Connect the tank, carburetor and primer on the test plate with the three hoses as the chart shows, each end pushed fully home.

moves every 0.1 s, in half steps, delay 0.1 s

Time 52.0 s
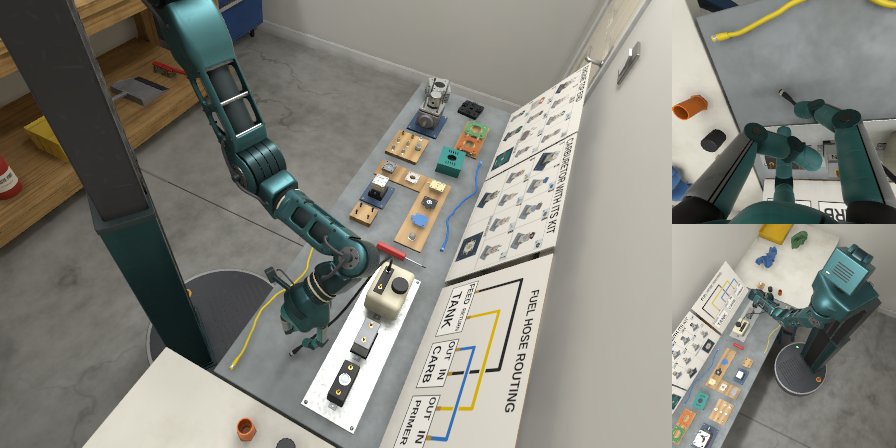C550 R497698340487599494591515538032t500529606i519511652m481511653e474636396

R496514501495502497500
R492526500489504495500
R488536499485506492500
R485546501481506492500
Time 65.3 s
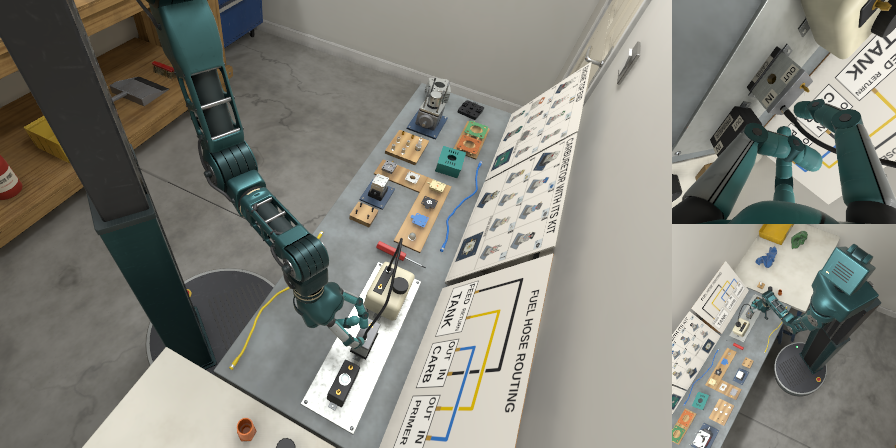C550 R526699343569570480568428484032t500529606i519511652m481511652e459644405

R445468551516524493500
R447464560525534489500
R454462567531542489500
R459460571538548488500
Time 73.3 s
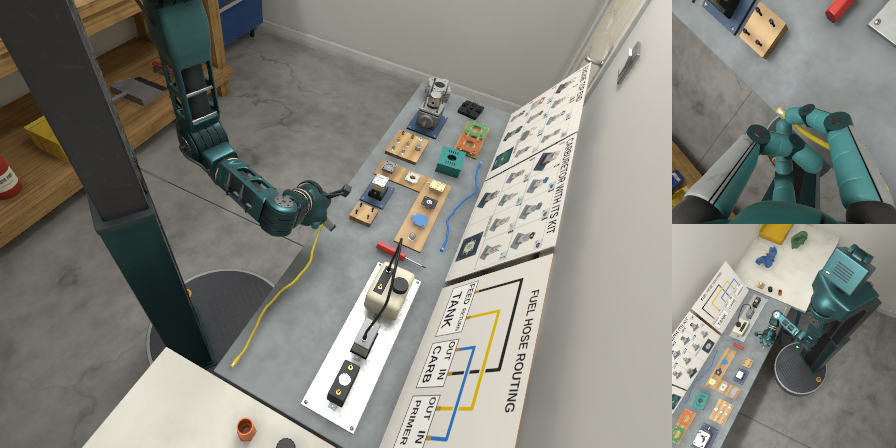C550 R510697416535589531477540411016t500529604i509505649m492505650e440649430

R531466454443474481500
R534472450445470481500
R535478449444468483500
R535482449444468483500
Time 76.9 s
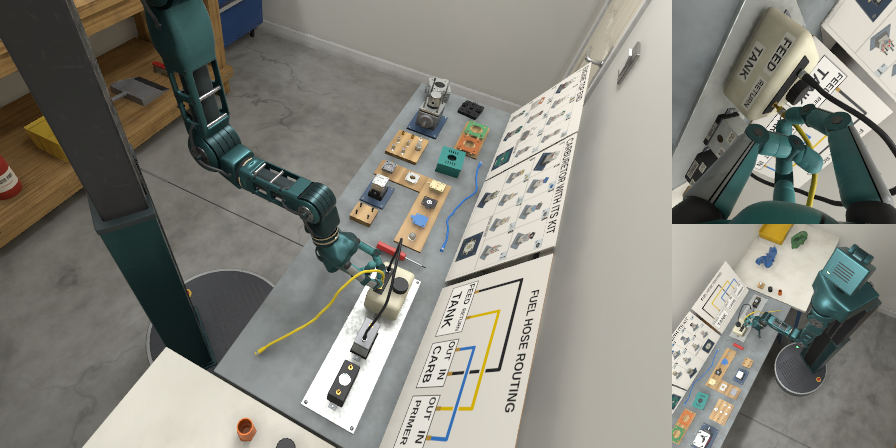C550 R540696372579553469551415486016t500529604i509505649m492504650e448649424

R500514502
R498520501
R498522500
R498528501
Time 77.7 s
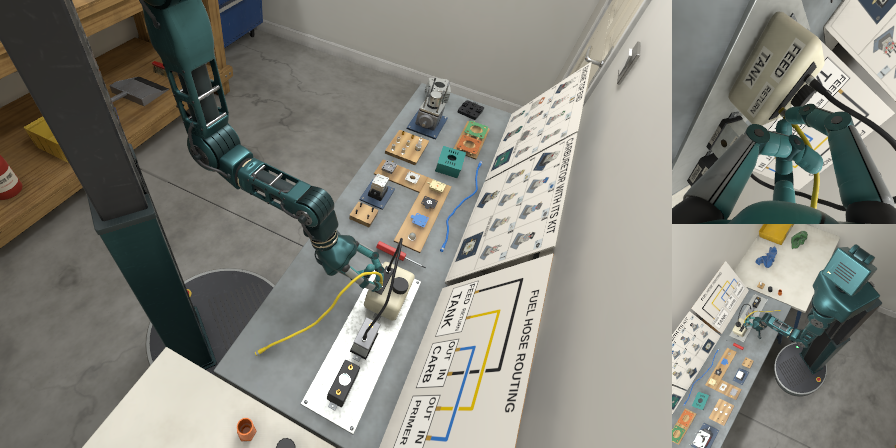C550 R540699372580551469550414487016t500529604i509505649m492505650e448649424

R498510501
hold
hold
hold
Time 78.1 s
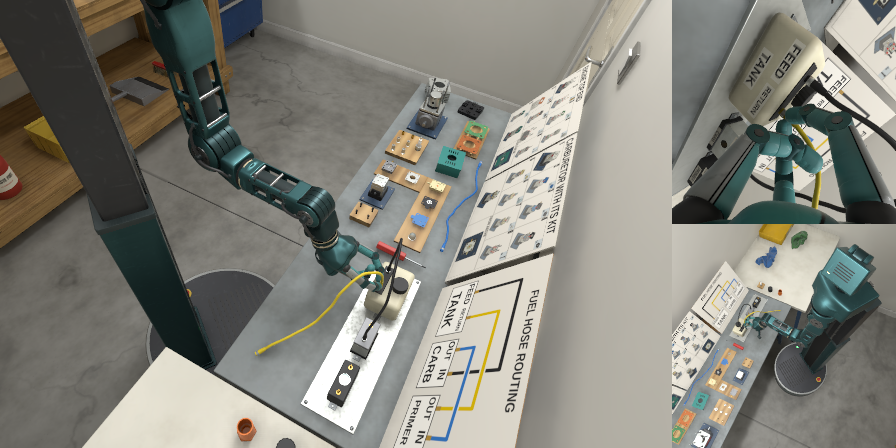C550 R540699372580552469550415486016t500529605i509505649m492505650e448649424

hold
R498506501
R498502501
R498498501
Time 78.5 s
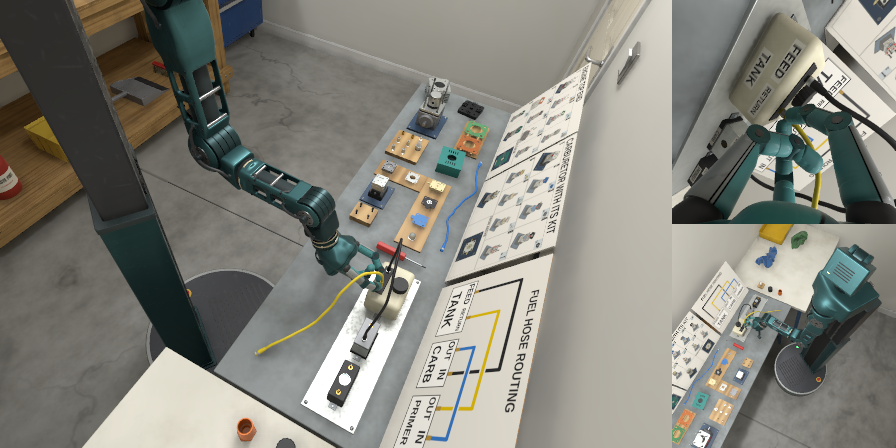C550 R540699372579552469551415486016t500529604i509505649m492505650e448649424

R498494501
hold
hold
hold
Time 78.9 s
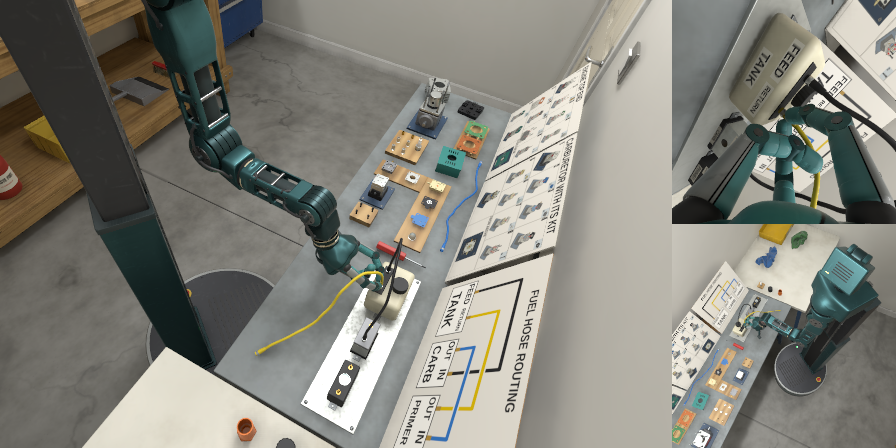C550 R540699372579554469552416485016t500529604i509505649m492505650e448649424

Rt500500502i500500497m498501498
Rt500500499i508504499m492504499
hold
Ri508504499m492504499
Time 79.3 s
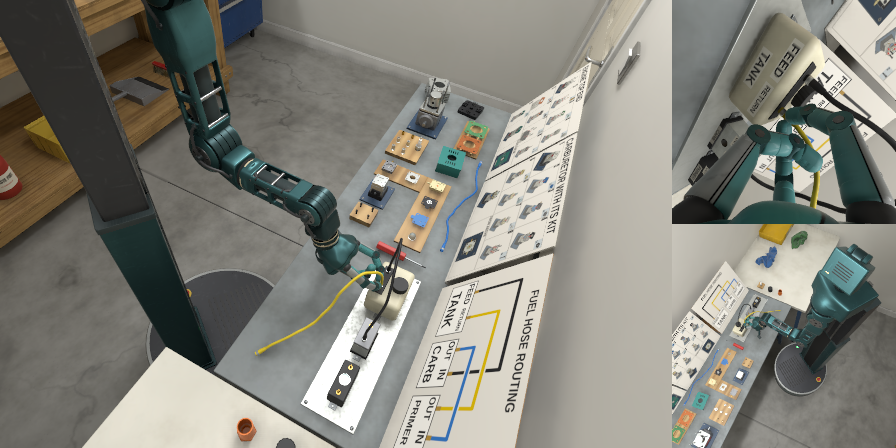C550 R540699372579554469552416485018t500529605i510506647m491505648e448649424

Ri508505502m491505502
Rt500500501i504502504m495503503
Ri501500504
Rt500500502i499499503m500500502
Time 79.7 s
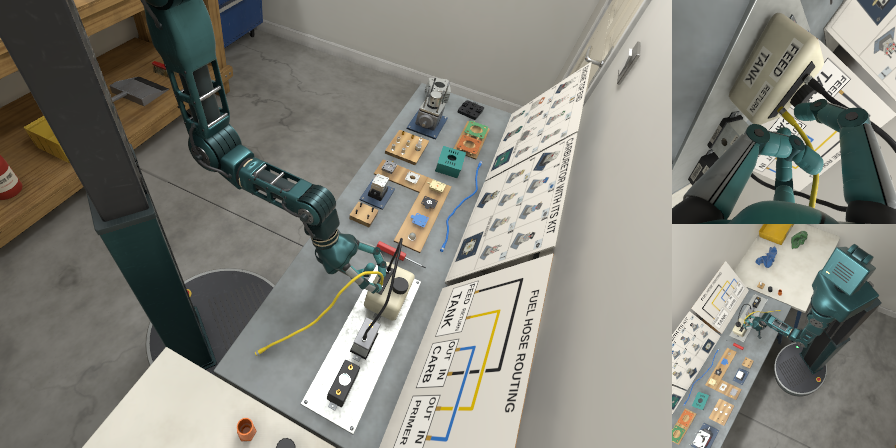C550 R539698373579553469552416486033t500529604i520511649m481511650e448649424

Rt500500502m501499501
hold
Ri500500501
hold
R500498500
R496498501
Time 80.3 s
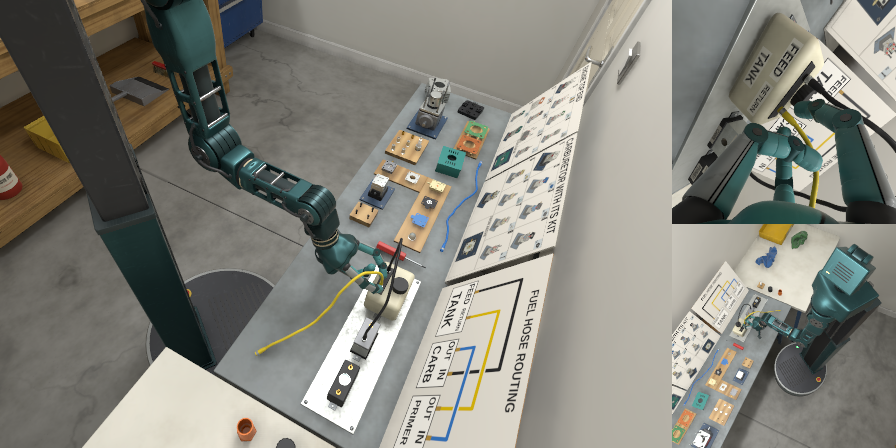C550 R539698373579553469552416486032t500529606i519511652m481511652e448649424

R486496505
R473492510
R458486511500498502500
R444478512497494505500
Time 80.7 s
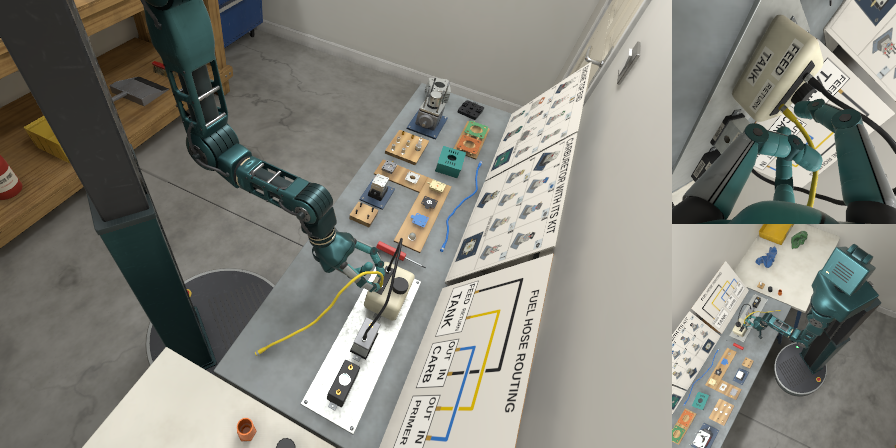C550 R537698373579553469552416485032t500529606i519511653m481511652e446649426

R432470509491490510500
R423460503487484520500
R420454492483478527500
R422448482479472536500
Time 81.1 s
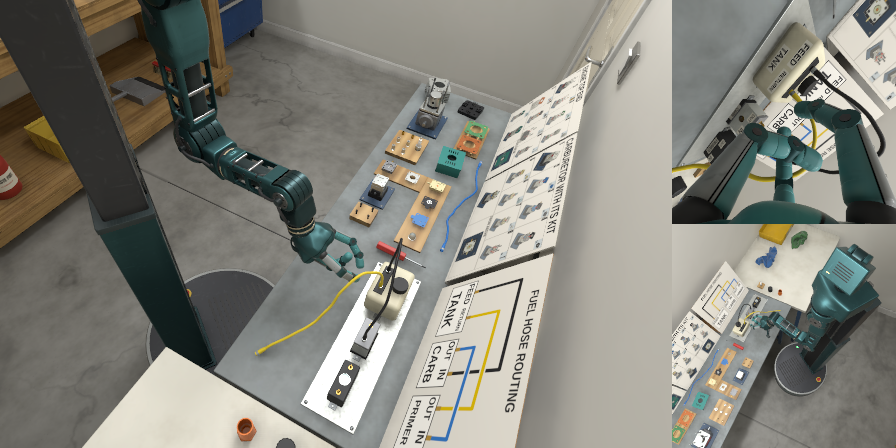C550 R523692375576558472559419494032t500529606i519511653m481511652e438649431

R424446472477470544500
R431446459480468549500
R436450448482468551500
R443456435480468551500
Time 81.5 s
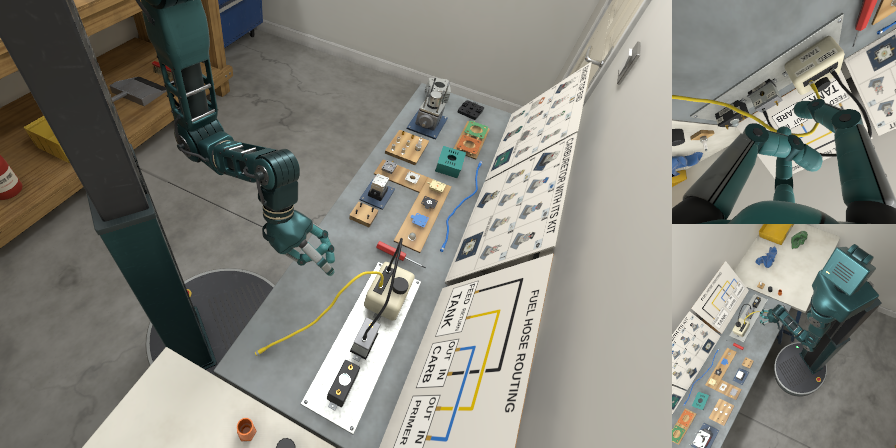C550 R507681370563574477578440518032t500529606i519511653m481511652e440649430

R447464428480468551500
R453478419485472554500
R463496413492476560500
R474520416503484566500
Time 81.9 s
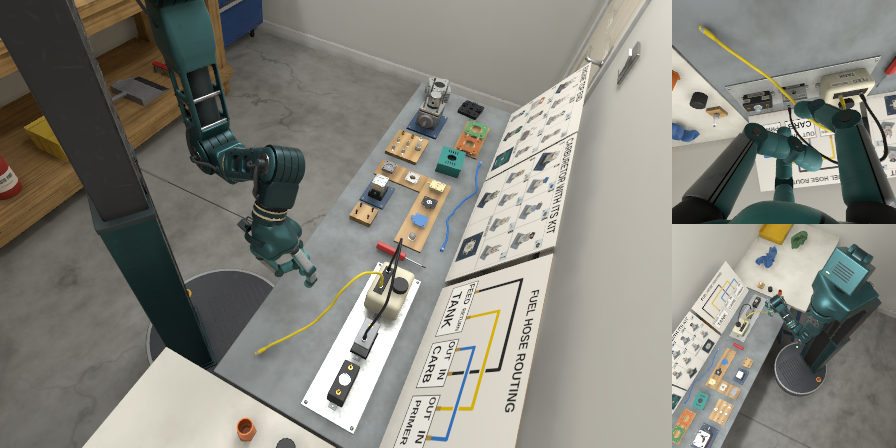C550 R495675357539590479587473542032t500529606i519511653m481511652e449649420

R484540428513492569500
R490550446516494565500
R494550464513492558500
R494546480509494547500
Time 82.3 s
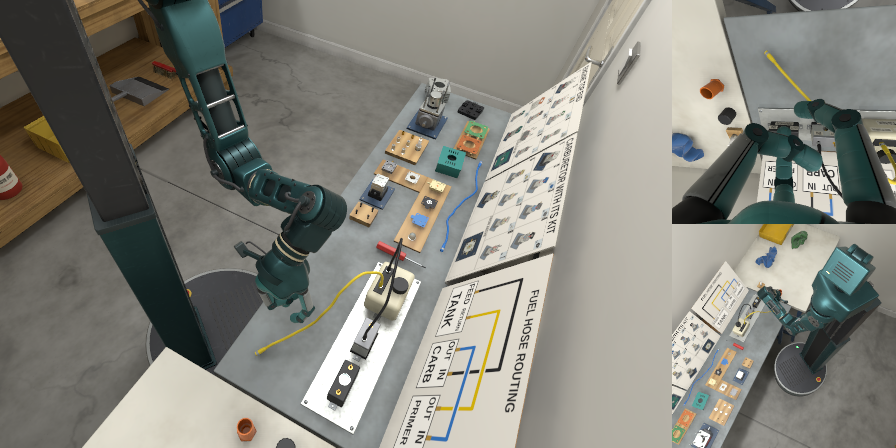C550 R490682342497599487587509549032t500529606i519511653m481511652e463643405

R496538491506496534500
R497526497505498522500
R498516500504500511500
R498506500501500504500
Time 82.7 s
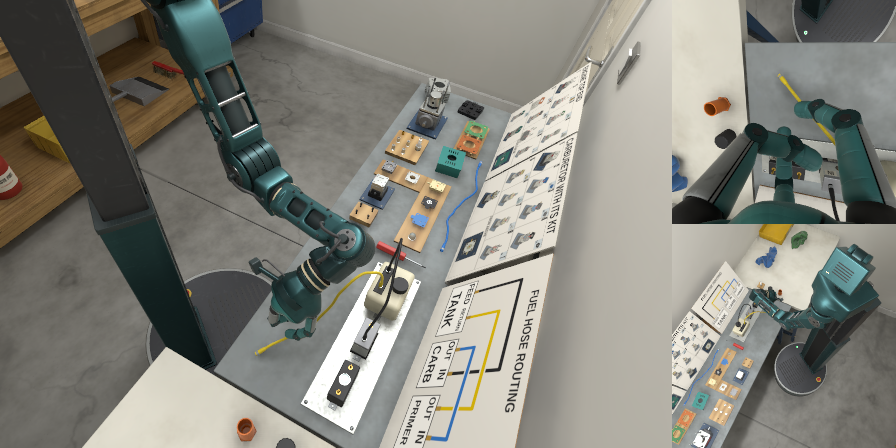C550 R488689340471595493580528553032t500529606i519511653m481511652e472639399

R500502500
hold
hold
R496506501497504497500
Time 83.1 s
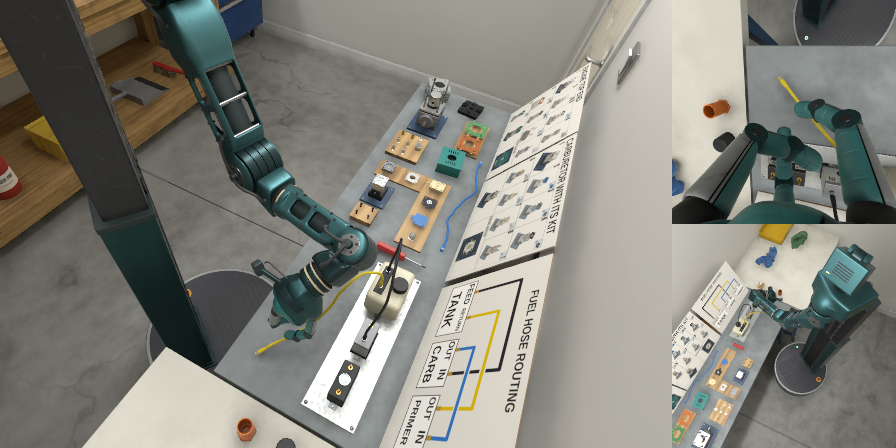C550 R488690340469595494579530553032t500529606i519511653m481511652e472638399

R489514502493508494500
R479526503490514489500
R472536504487518485500
R468540505485520484500
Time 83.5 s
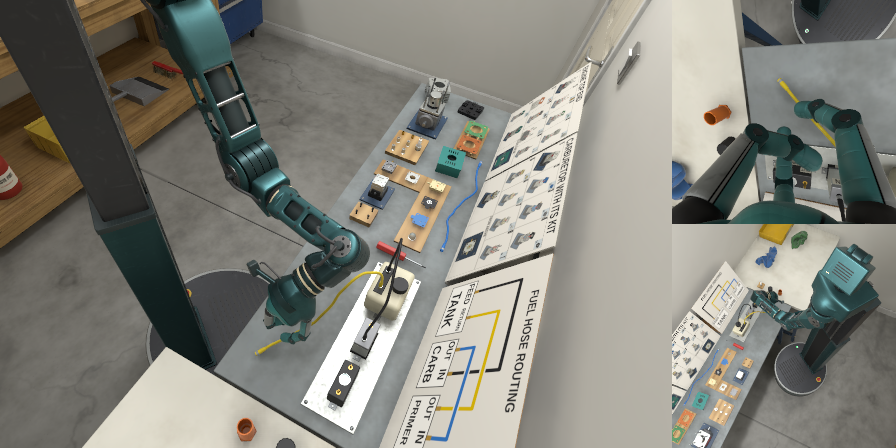C550 R485694340473596491584528546032t500529606i519511653m481511652e470640400

R470540507485520484500
R476530505487516487500
R485520503492510492500
R494510501495506497500
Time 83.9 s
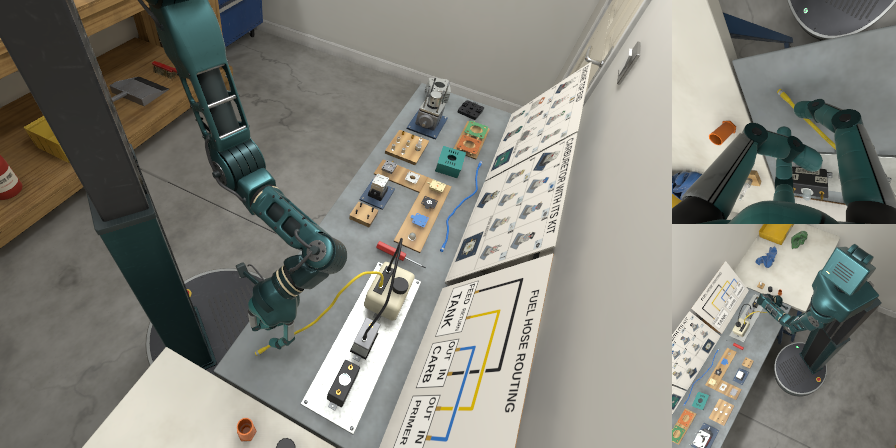C550 R480701341482597484592523532032t500529606i519511653m481511652e463643404

hold
R500500500500500500500
hold
hold
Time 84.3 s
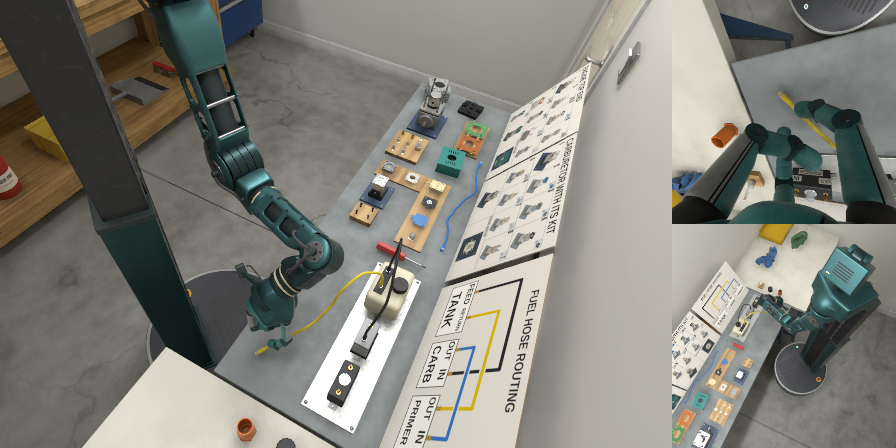C550 R480702341482597483592522531032t500529606i519511653m481511652e462644405

R496506499
R493516496
R487528493
R486536491
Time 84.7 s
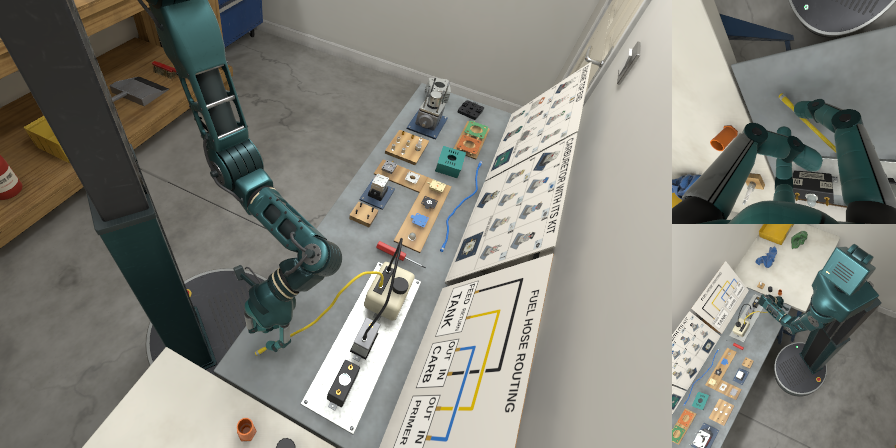C550 R479704340482597483592522531032t500529606i519511653m481511652e462644405

R488538491
R491536494
R499528498500498502500
R502520500
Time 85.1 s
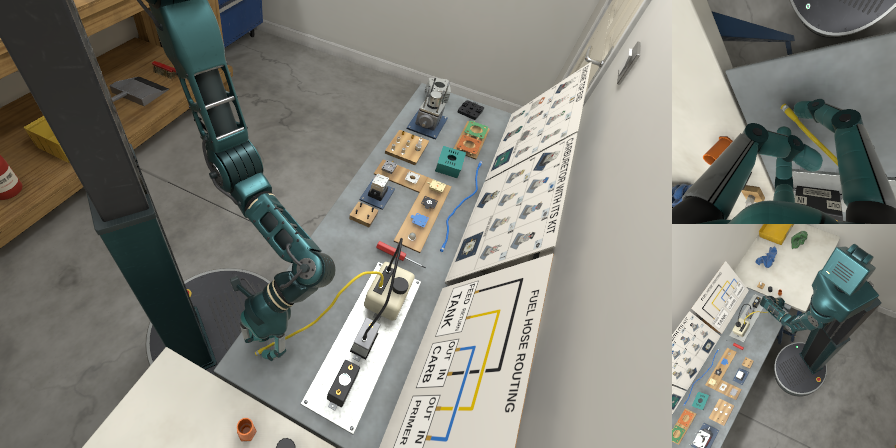C550 R476712339482597483592523531032t500529606i519511653m481511652e462643403

R506512501
R504508501
hold
hold
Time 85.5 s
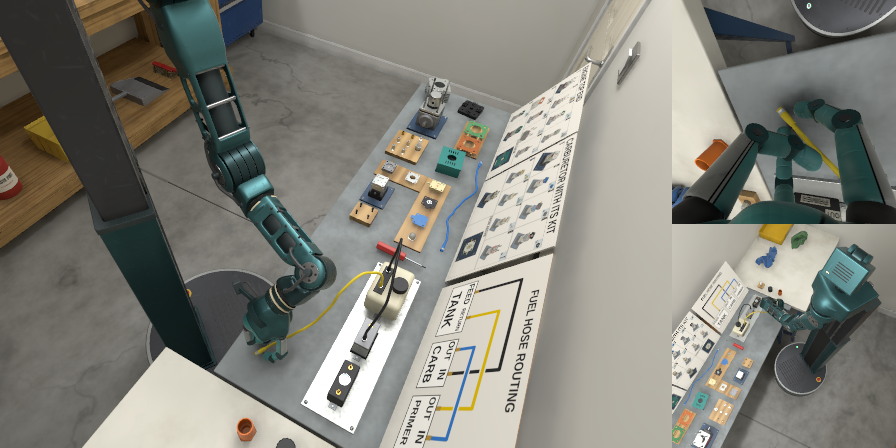C550 R477714339481597483592523532032t500529606i519511653m481511652e463643403

hold
R500500500i488493497m512493497
Ri484491492m515492493
Ri485491492m515492493
Ri485491490m514492491
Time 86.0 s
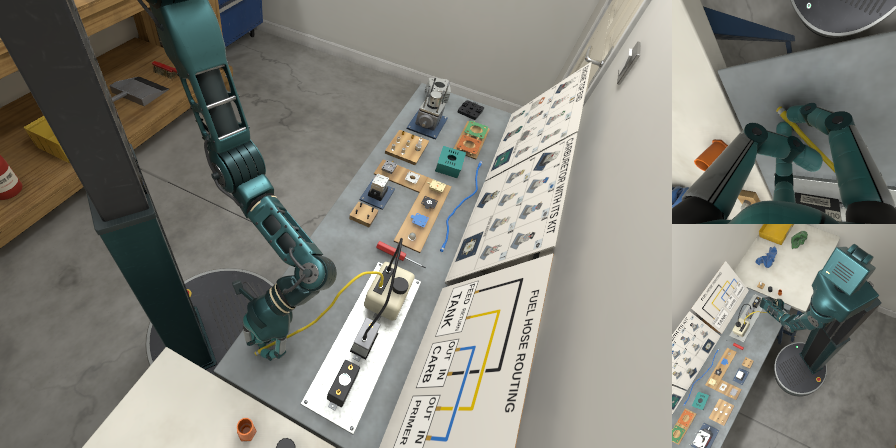C550 R477714339481597483592523532018t500529606i510506649m490506649e464642402

Ri485491489m515492490
Rm515491489
hold
Rm514492490
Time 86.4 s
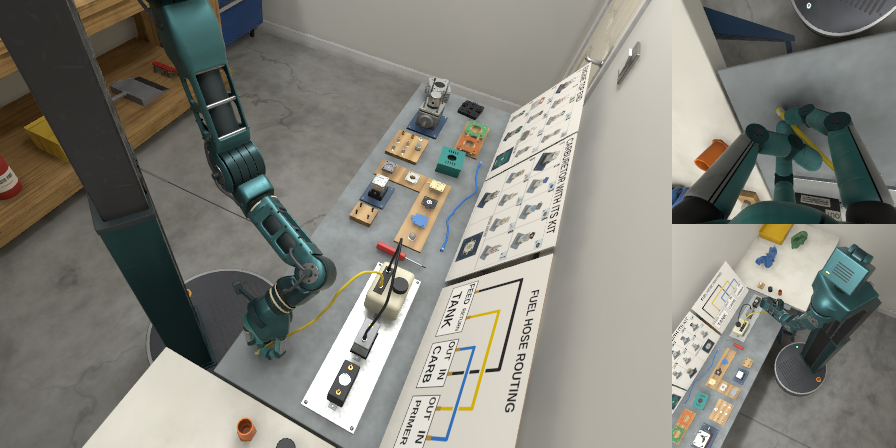C550 R477714339481597483592523532016t500529606i508505648m492505648e464642402

Rt500500498
Ri486492490
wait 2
Ri490494496m511494496
Rt500500501i485491489m515491489
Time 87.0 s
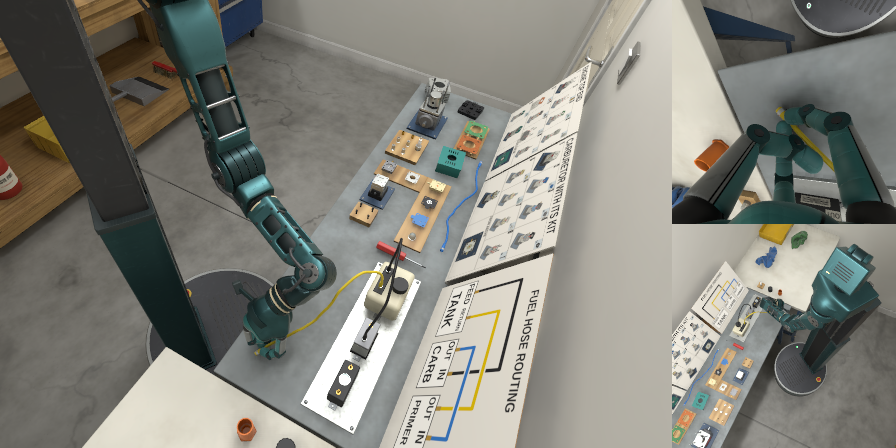C550 R477714339481597483592523532016t500529604i508505648m492505648e464642402

hold
Rt500500502
hold
hold
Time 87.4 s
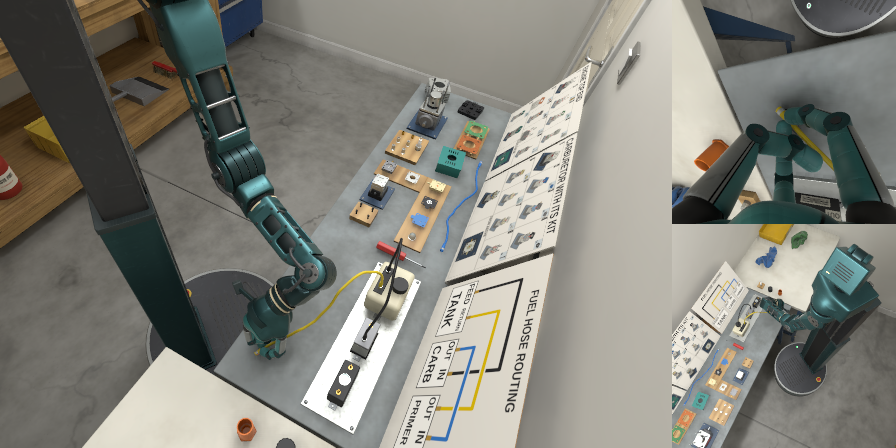C550 R477714339481597483592523532015t500529606i508505649m492505648e464642402

Rt500500498
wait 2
R500490500
R500476500
R500460500
R500452500
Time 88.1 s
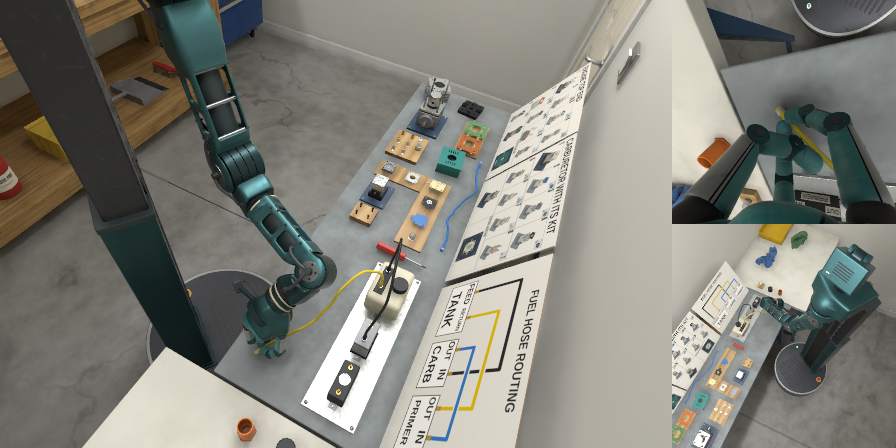C550 R477712339481597483592523532015t500529604i508505648m492505648e463643403

R500456502
R500468502
R502484500
hold
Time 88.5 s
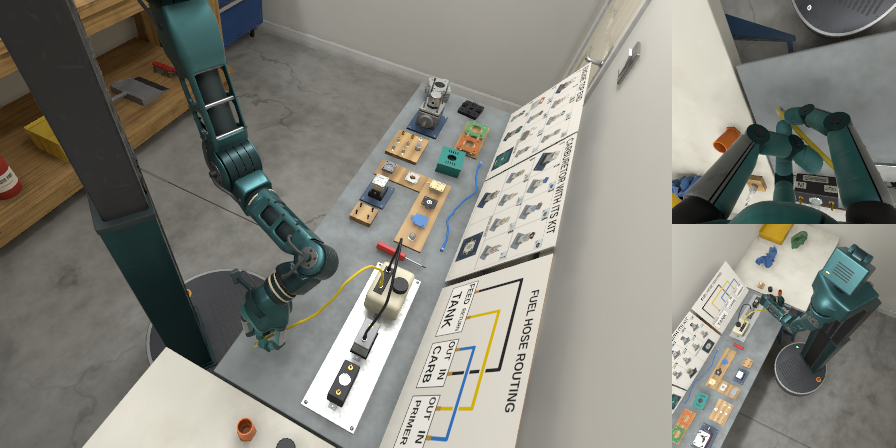C550 R477704339481597483592523532015t500529604i508505648m492505648e462644405

hold
hold
R498492500499502494500
R500484500501502488500
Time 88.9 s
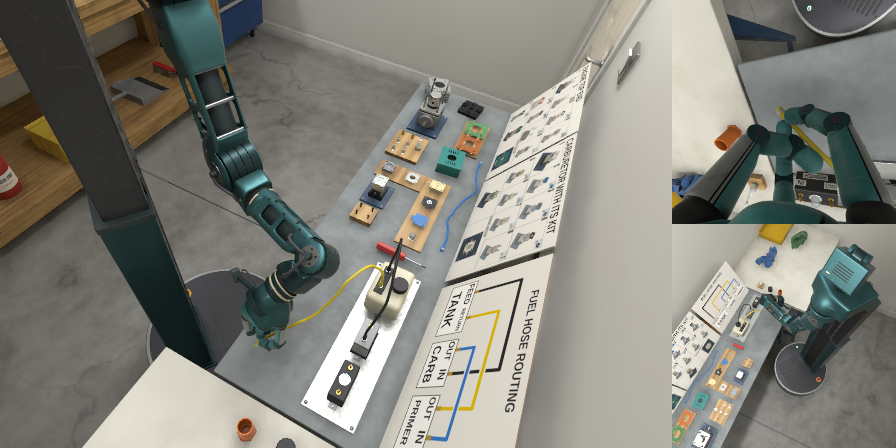C550 R477703339481597483592523532015t500529604i508505648m492505648e462644405

R504470499503504478500
R511460496505506470500
R529454490506512458500
R550454487506514448500
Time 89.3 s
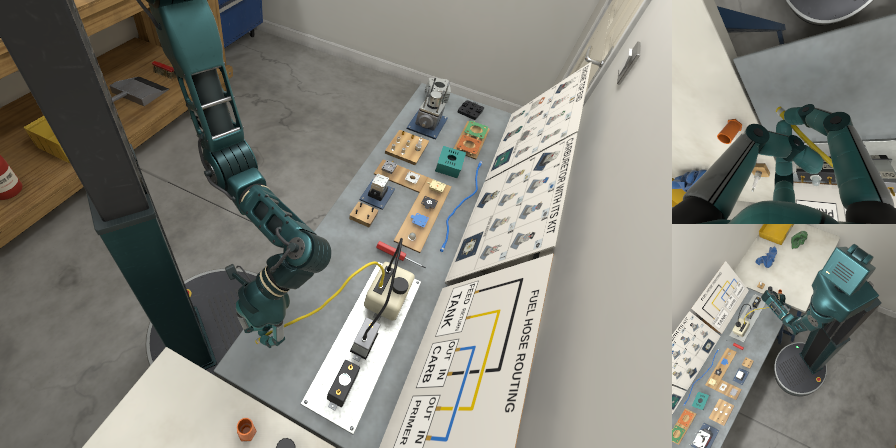C550 R479698339495599485595510529015t500529604i508505648m492505648e459644405

R570462481507518444500
R583476478507520444500
R590492476507522444500
R590502476507524444500
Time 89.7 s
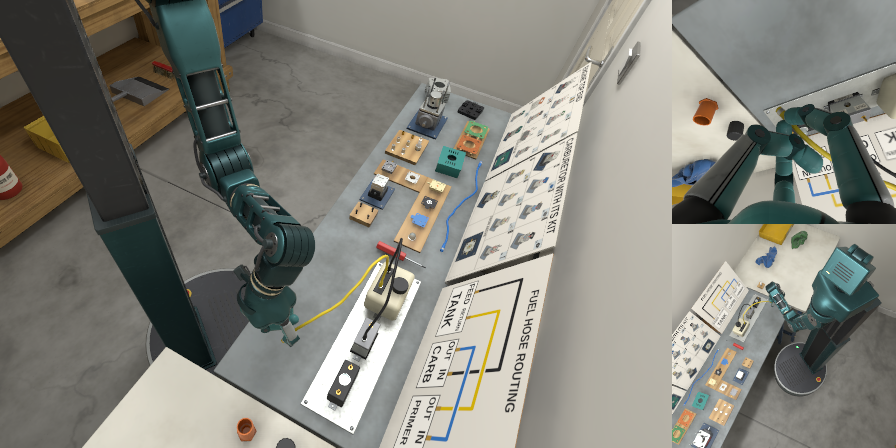C550 R493690335530595488595472517015t500529604i508505648m492505648e459643401

R587512479508526447500
R581520480508526447500
R566526482507526452500
R555528484506524458500
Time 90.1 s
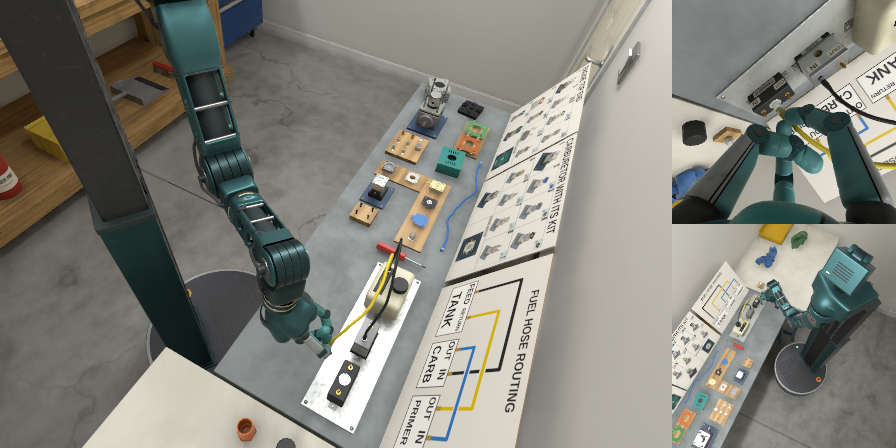C550 R512692331560578485579439499015t500529604i508505648m492505648e459642397

R540530489505518470500
R528528492505512481500
R517522496502506490500
R511514498
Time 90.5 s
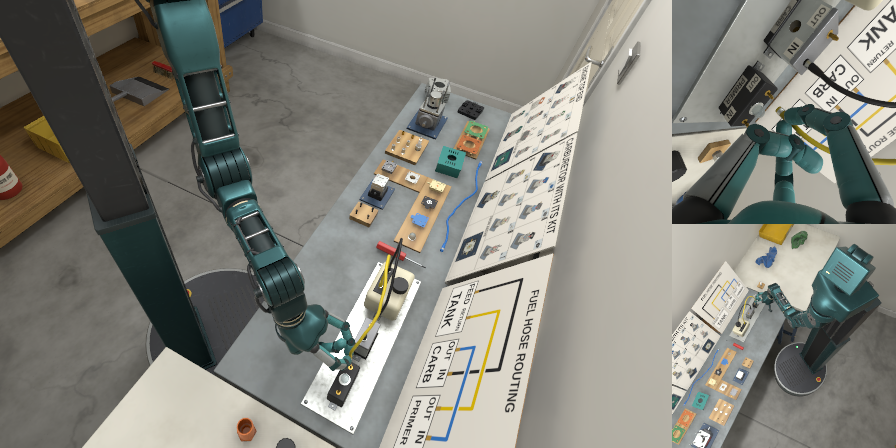C550 R521697328574564478562423487015t500529604i508505648m492505648e459641396

R504508501
hold
hold
hold
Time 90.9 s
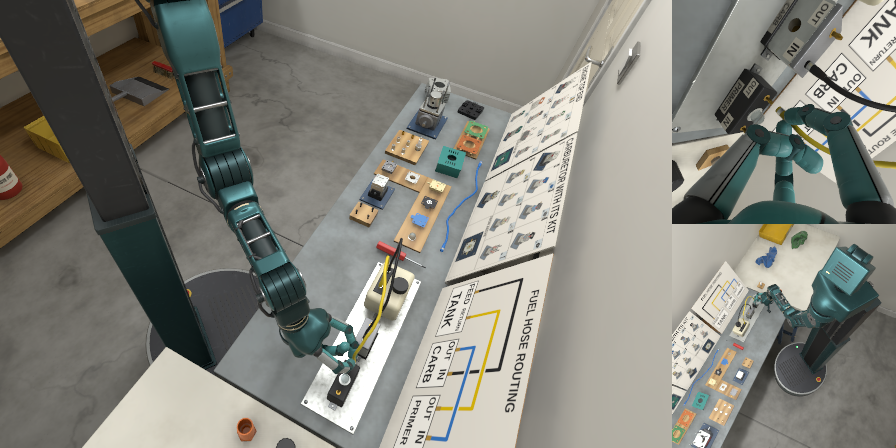C550 R522699328575562478561422486015t500529604i508505648m492505648e459641396

R500502500
R500506500500500498500
R498508500
R498510500500502498500
R498512500
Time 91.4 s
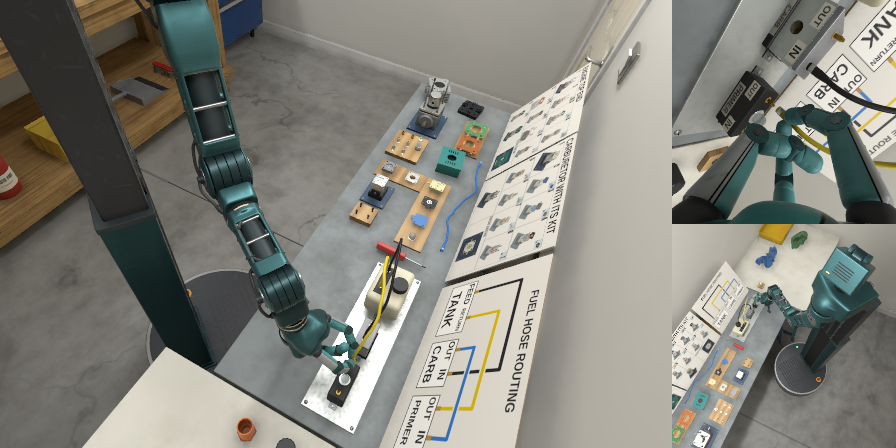C550 R522700328575562478560422486015t500529604i508505648m492505648e459641396

R500514500
R500512500
R500512500
R500512500502500500500
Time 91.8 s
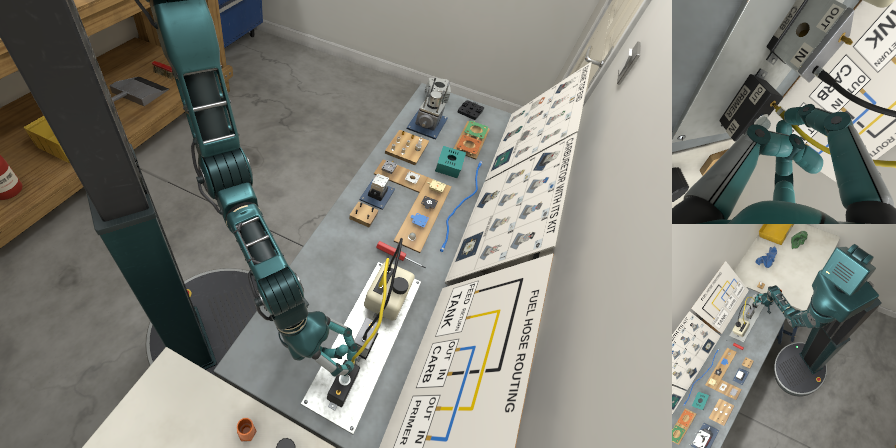C550 R522702327576561477560421486015t500529604i508505648m492505648e459641396

hold
hold
R500506502
hold
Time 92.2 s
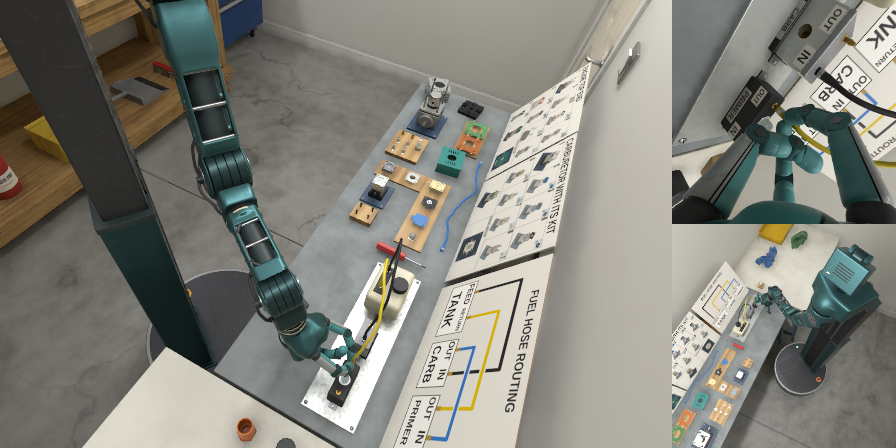C550 R522702327576561478559421485015t500529604i508505648m492505648e459641395

hold
hold
hold
R500508500
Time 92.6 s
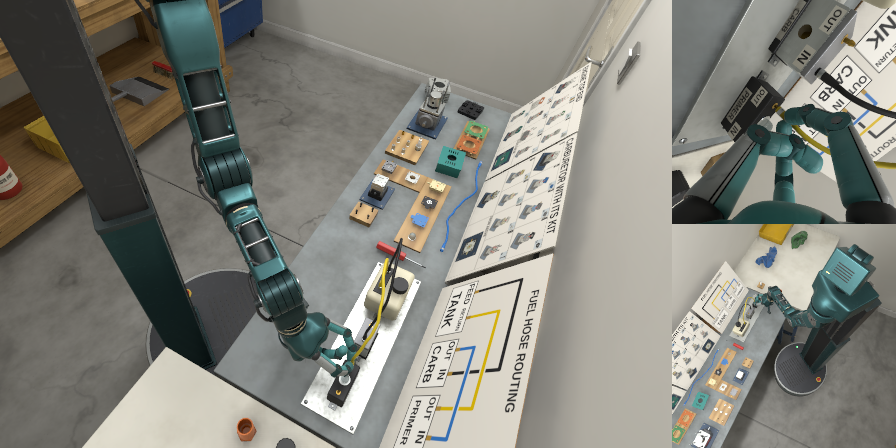C550 R522702327576561478559421485015t500529604i508505648m492505648e459641395

R500512500
R500518502
R498524501
R498530501
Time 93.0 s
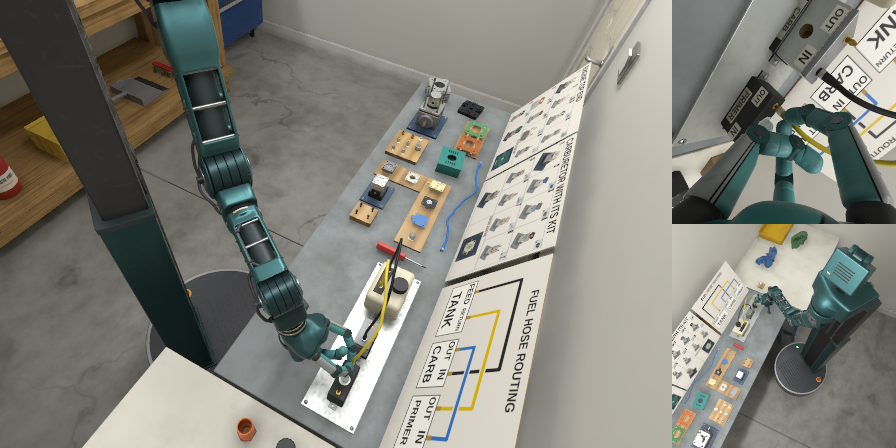C550 R522703327576561477559421486015t500529604i509505648m492505648e459641395

R499534504
R499534504t500500502
R500526502
R500520502
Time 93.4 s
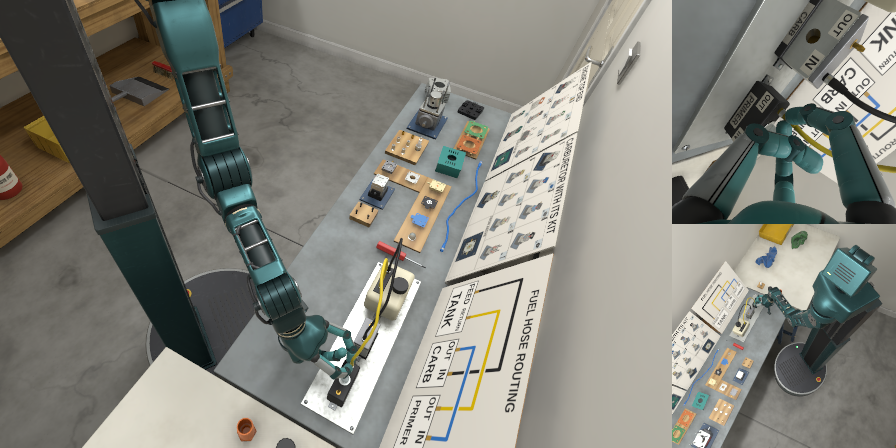C550 R522705327577560477558420486016t500529605i509505648m492505647e459640394

R500514502t500500499
Rt500499498
hold
hold
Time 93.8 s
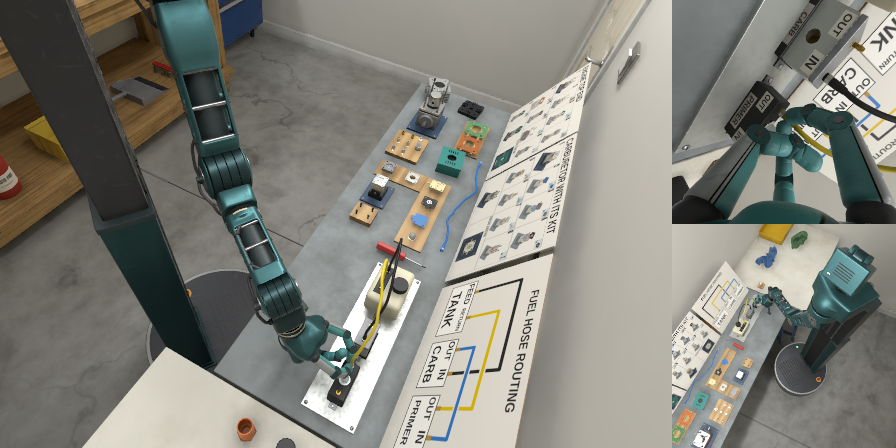C550 R522705327576560478559420486016t500529605i509505648m492504647e459641395

hold
R500512502
R500508502
R500504502
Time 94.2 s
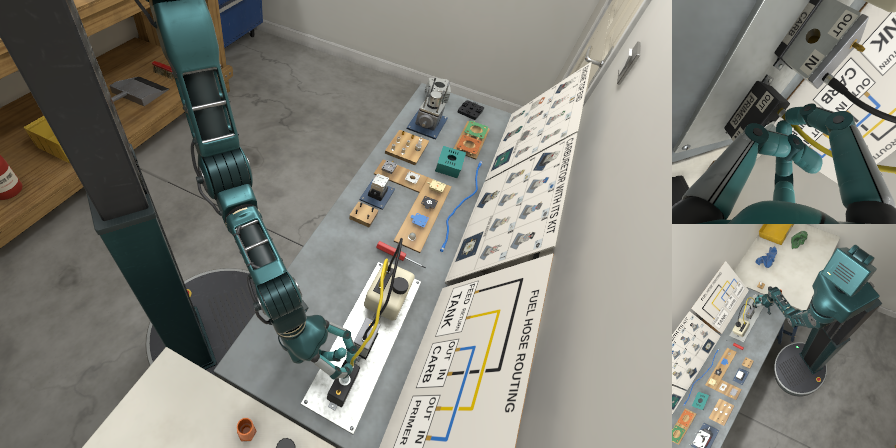C550 R522705327576560477559420486015t500528604i509505648m492505647e459641395

R500500502
R500496502
R500496502
R500496500
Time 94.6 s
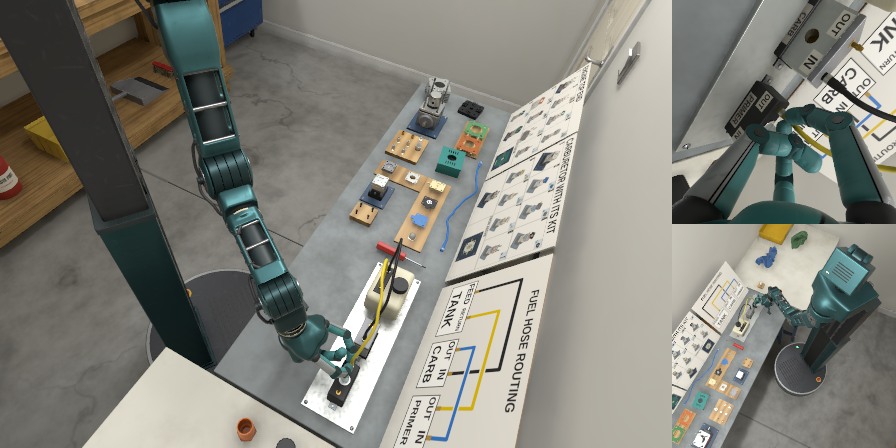C550 R522705327576561478560421485015t500528604i509505648m492505648e459641395

hold
hold
Ri508504499m492504499
Rt500501501
hold
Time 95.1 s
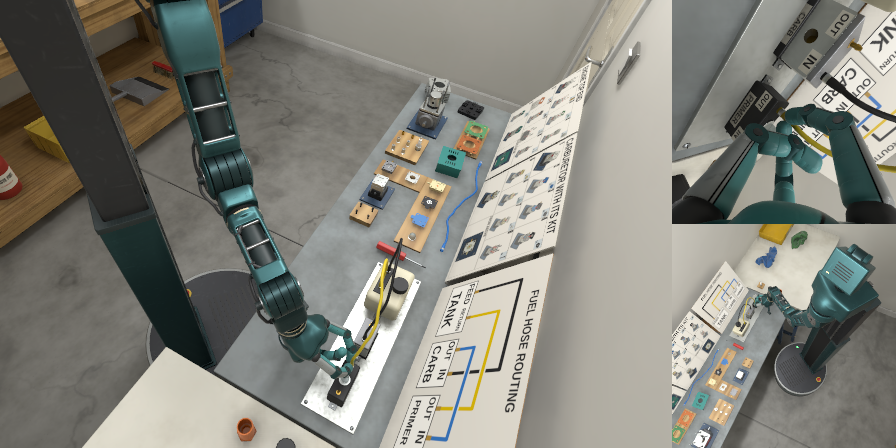C550 R522704327575562478560421485017t500528604i510506647m491505646e459641395

Rt500501502i509505500m490506502
Ri503502503m496502504
Ri499499503m501500503
Rt500500498i495497502m504498502
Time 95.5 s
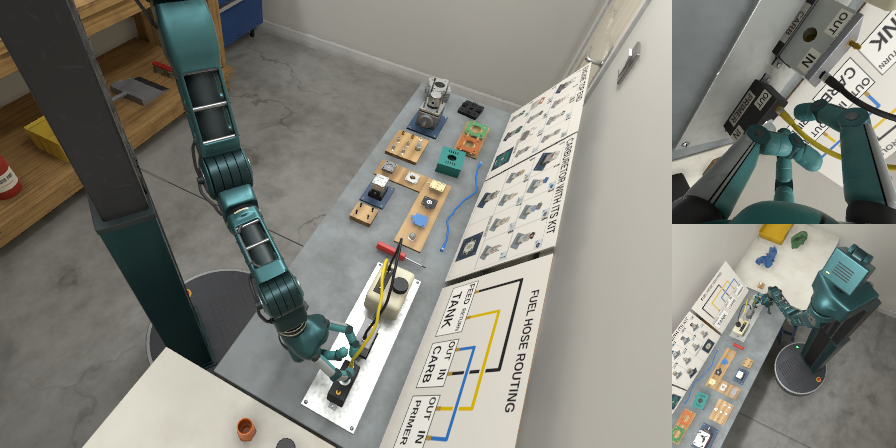C550 R522704327576562478560421485032t500530606i519511648m481511649e459641395

Ri496498502m503498502
Rt500499498i499499502m501499502
Ri500500503m500500502
hold
Rt500500501i500500501
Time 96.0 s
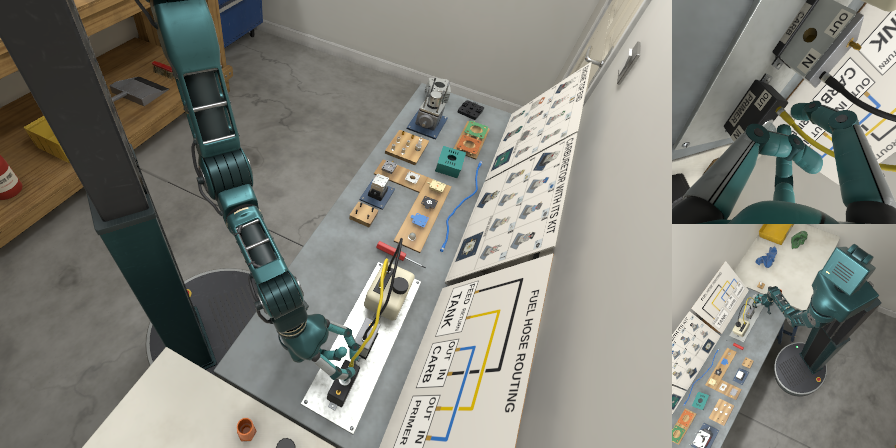C550 R522704327576562478560421485026t500529604i515509652m484509652e459641395

hold
R493498503t500501502
R486496507
R473494512
R461490520
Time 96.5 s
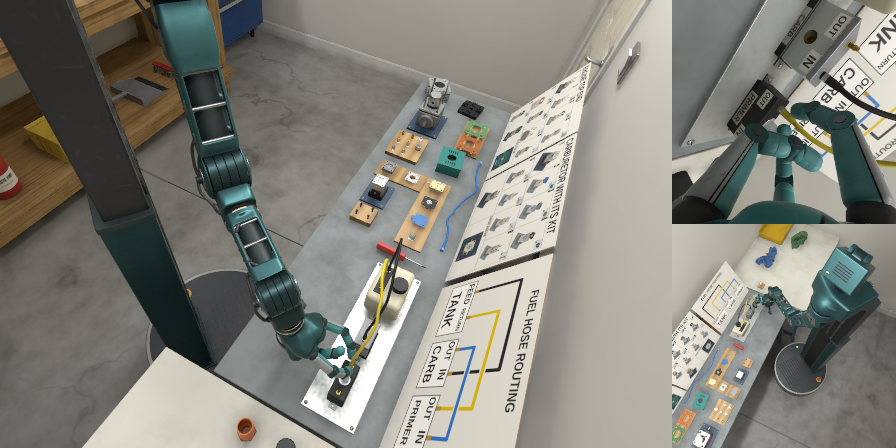C550 R520704328576562478560421485027t500530606i515509653m484509652e458641396

R448482531499494504500
R442476544498486510500
R443470559496476518500
R450464573497468524500
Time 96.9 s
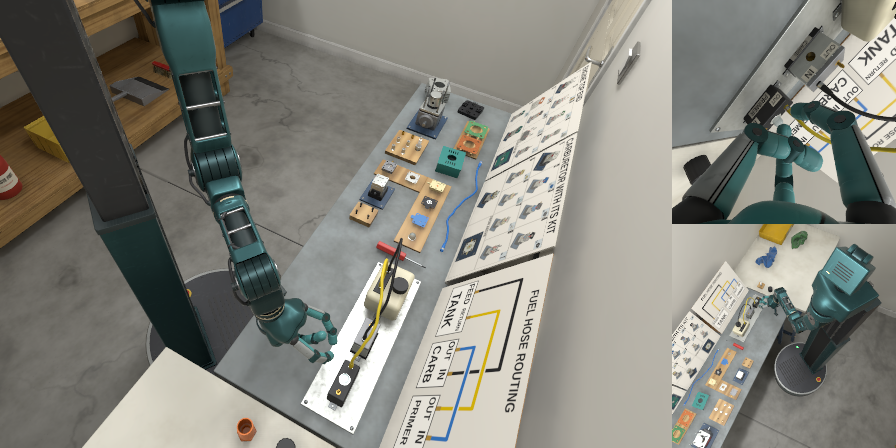C550 R510700335574565482564424490027t500530606i515509653m484509652e453645403

R464462582495460532500
R479462590493454537500
R495466593490450541500
R507470594489448540500
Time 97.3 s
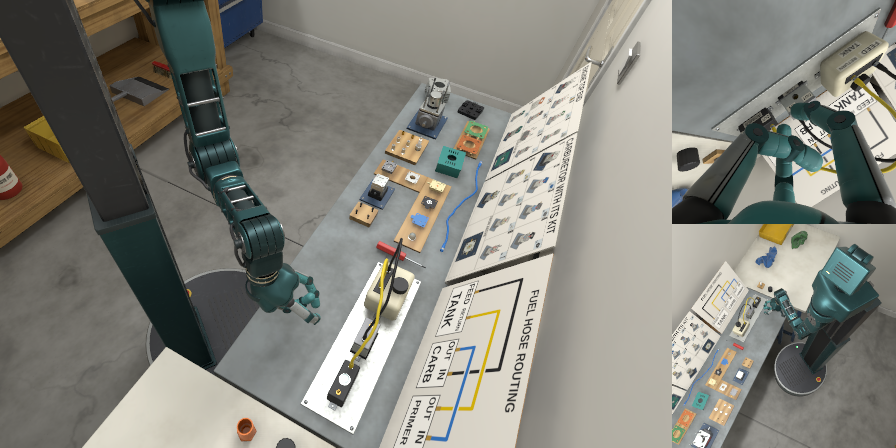C550 R502692353560580497580441513027t500530606i515509653m484509652e450648413

R521476595482448535500
R533482596477446529500
R544488594473446527500
R553494590471446526500
